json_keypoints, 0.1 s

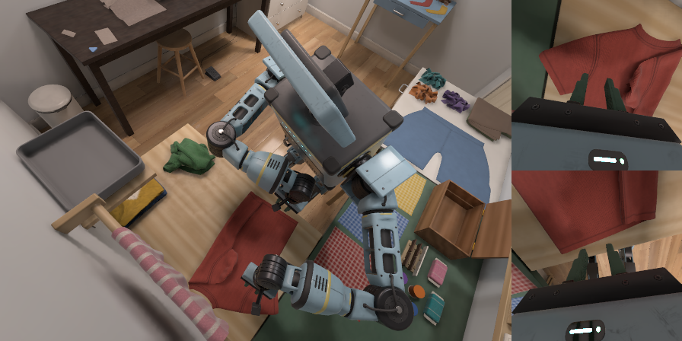R 250 120 846, 2 -9 -100, 27 -96 9, 34. L 512 297 840, 20 5 -98, 40 -92 3, 31. Base. Camera 615 253 1709, -36 -32 -87, -82 55 14
{"right": {"points": [246.7, 130.4, 965.7, 242.3, 146.2, 843.7, 257.0, 94.0, 848.6]}, "left": {"points": [488.6, 291.0, 957.5, 522.3, 274.1, 840.7, 501.8, 320.7, 839.2]}, "base": [0.0, 0.0, 0.000]}

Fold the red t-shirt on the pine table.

{"right": {"points": [246.1, 130.1, 965.6, 241.8, 145.9, 843.6, 256.4, 93.7, 848.5]}, "left": {"points": [488.1, 290.9, 957.7, 521.9, 274.1, 841.0, 501.5, 320.7, 839.5]}, "base": [-3.5, 7.1, 0.000]}
